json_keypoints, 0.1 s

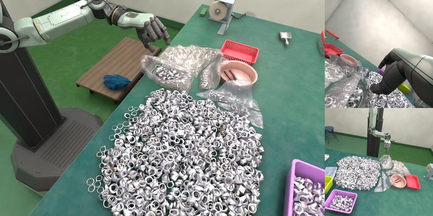R 517 275 175, 64 1 -77, 77 1 64, 40, tips 19 15 149, 19 97 150, 8 52 90, -14 48 80. Camera 814 -374 649, -24 59 -77, 90 43 5
{"arm": {"points": [439.9, 274.6, 266.9, 494.0, 275.1, 155.6, 540.0, 275.4, 194.2], "thumb": [19.5, 15.3, 148.6], "index": [19.4, 96.6, 150.2], "middle": [8.0, 52.4, 89.7], "ring": [-13.6, 48.3, 79.9]}}

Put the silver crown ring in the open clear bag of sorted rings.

{"done": true}
